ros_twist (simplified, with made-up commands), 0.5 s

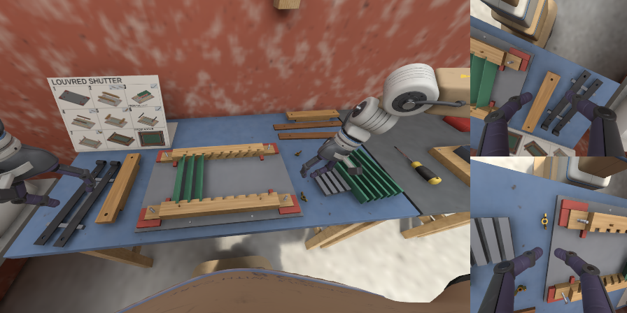R 364 -286 91, -1 28 -96, -7 96 28, 18, tips 0 -18 146, 0 17 147. L 307 361 188, 0 0 -100, -43 90 0, 53, tips 0 35 146, 0 -35 146. Base. Camera 97 -8 529, 64 -7 -76, -10 -99 0

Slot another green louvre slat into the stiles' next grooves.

right_twist: {linear: {x: -0.025, y: -0.253, z: -0.002}, angular: {x: -0.40, y: -0.02, z: 0.07}}
right_gripper: {position: 0.018}
right_thumb: {thumb_x: 0.000, thumb_y: 0.000, thumb_z: 0.000}
right_index: {index_x: 0.000, index_y: 0.000, index_z: 0.000}
left_twist: {linear: {x: 0.000, y: -0.001, z: 0.000}, angular: {x: 0.00, y: 0.00, z: 0.00}}
left_gripper: {position: 0.054}
left_thumb: {thumb_x: 0.000, thumb_y: 0.000, thumb_z: 0.000}
left_index: {index_x: 0.000, index_y: 0.000, index_z: 0.000}
cmd_vel: {linear: {x: 0.000, y: 0.000}, angular: {z: 0.000}}
